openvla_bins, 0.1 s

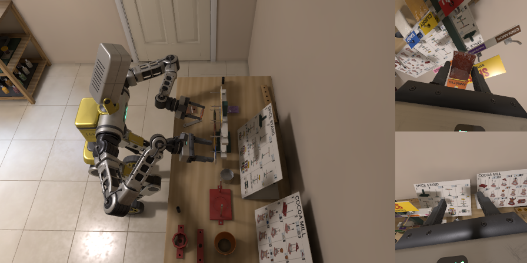R 48 78 1113, 94 17 28, 5 77 -63, 72. L 17 -95 1403, 96 27 4, 27 -94 -19, 49. Base. Camera 1402, -4 -54 -84

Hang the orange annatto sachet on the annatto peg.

128 128 128 128 128 128 168 128 133 128 114 126 122 111 128 128 128
